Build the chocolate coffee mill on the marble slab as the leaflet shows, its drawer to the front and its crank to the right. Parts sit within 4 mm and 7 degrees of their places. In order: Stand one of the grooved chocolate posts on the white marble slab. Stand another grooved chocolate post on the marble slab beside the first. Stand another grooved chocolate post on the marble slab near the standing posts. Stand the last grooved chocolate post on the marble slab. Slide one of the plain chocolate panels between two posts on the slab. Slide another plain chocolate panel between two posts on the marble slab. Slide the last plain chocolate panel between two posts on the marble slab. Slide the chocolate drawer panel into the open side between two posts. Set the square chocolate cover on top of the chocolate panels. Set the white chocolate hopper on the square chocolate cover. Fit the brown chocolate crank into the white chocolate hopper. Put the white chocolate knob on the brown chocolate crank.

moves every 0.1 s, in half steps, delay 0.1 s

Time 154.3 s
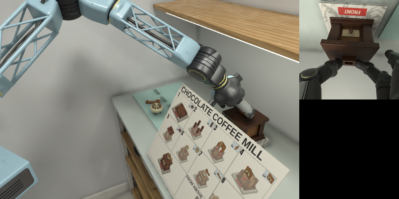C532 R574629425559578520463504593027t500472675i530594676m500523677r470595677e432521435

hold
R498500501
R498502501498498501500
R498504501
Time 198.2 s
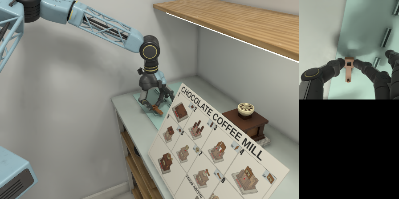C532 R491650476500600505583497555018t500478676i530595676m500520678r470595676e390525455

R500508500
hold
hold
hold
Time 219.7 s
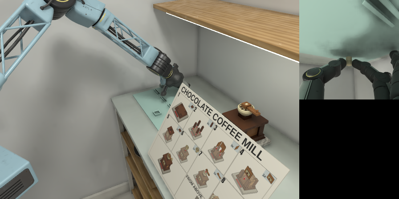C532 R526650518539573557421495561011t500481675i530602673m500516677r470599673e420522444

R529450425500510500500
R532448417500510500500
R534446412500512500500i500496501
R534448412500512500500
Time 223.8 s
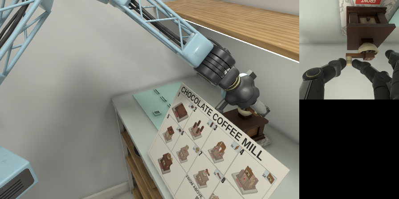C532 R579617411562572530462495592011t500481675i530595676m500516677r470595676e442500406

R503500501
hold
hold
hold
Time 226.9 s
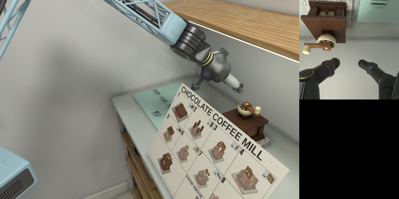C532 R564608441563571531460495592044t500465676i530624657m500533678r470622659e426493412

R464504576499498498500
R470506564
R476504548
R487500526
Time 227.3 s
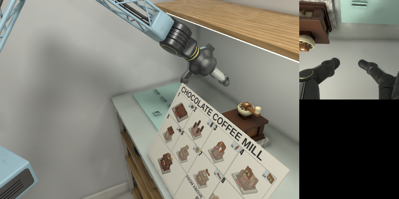C532 R557609455563571532459495591044t500465676i530624657m500533678r470622659e420493418

R495500509
hold
hold
hold
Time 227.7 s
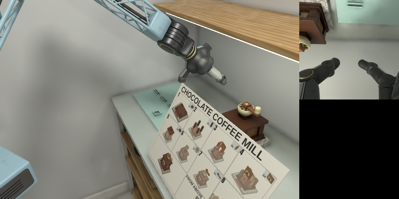C532 R556609457563571532459495591044t500465676i530624657m500533678r470622659e418493419

hold
hold
hold
hold
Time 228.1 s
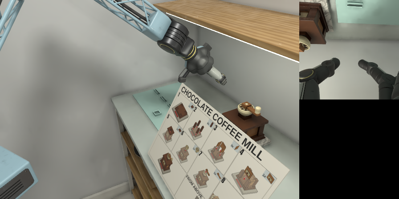C532 R556609457563571532459495591044t500465676i530624657m500533678r470622659e418493418

hold
hold
hold
hold
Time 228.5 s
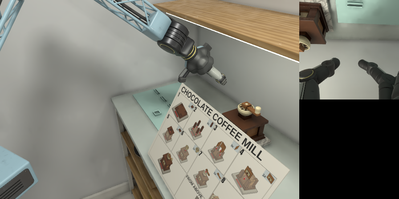C532 R556609457563571532459495591044t500465676i530624657m500533678r470622659e418493418

done
